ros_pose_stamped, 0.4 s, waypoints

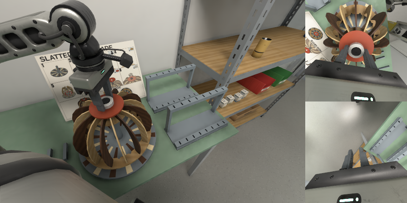R 420 -240 273, 0 0 -100, -13 99 0, 20. L 291 282 227, 0 1 -100, -97 -25 0, 45. Base. Head 26 46. Camera 113 36 499, 63 30 -72, 43 -90 0
right_pose: {position: {x: 0.4201, y: -0.2397, z: 0.2732}, orientation: {x: -0.063, y: 0.998, z: 0.000, w: 0.002}}
right_gripper: {position: 0.0195}
left_pose: {position: {x: 0.2914, y: 0.2819, z: 0.2268}, orientation: {x: -0.790, y: 0.614, z: 0.002, w: 0.002}}
left_gripper: {position: 0.0448}
base: {forward: 0.0000, left: 0.0000, turn_left: 0.000}
head: {pan: 0.448, tilt: 0.798}

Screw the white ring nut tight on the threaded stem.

right_pose: {position: {x: 0.4200, y: -0.2402, z: 0.2733}, orientation: {x: -0.063, y: 0.998, z: 0.000, w: 0.003}}
left_pose: {position: {x: 0.2908, y: 0.2807, z: 0.2269}, orientation: {x: -0.452, y: 0.892, z: -0.002, w: -0.004}}
left_gripper: {position: 0.0350}
base: {forward: -0.0001, left: 0.0000, turn_left: 0.000}
head: {pan: 0.434, tilt: 0.793}
